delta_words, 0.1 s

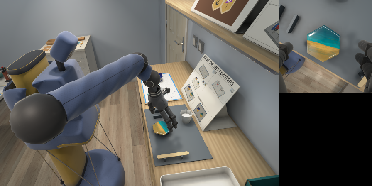R 63 643 722, 17 98 12, 57 1 -82, 136, tips 0 -80 177, 15 78 178, -15 78 179. Base. Camera 746, -5 55 83, 100 8 0

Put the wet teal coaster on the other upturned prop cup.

R down 15 away 2 close 23t500513500i500489500m500489500 B500500500
